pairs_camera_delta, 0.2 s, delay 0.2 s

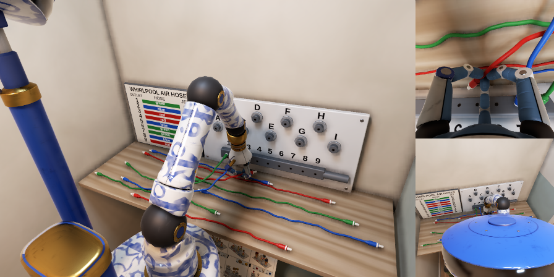R 148 152 1153, 18 80 58, -41 -47 78, 6, tips 0 -11 133, 8 7 132, -10 5 133. Base. Camera 1655, -7 -86 -50

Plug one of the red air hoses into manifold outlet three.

position x=-14 y=-12 z=+2 rotation rx=-2.4 ry=-23.0 rz=-14.8 grip=-6 thumb thumb_x=+0 thumb_y=+12 thumb_z=-8 index index_x=-12 index_y=-9 index_z=-10 middle middle_x=+15 middle_y=-9 middle_z=-13 | base forward=+0 left=+0 turn_left=+0.0
